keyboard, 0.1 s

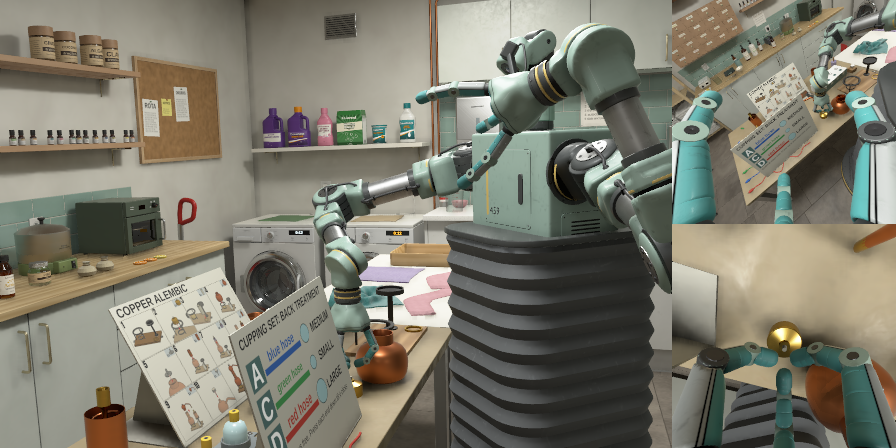R 11 504 1433, 0 100 0, 50 0 86, 16, tips 0 -16 133, 14 8 133, -14 8 133. L 191 0 1045, -66 40 63, 64 -14 75, 142, tips 0 82 147, 71 -41 147, -71 -41 147. Base. Camera 569, -1 13 99, 100 4 0

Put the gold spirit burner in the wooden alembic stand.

R> a1 f6
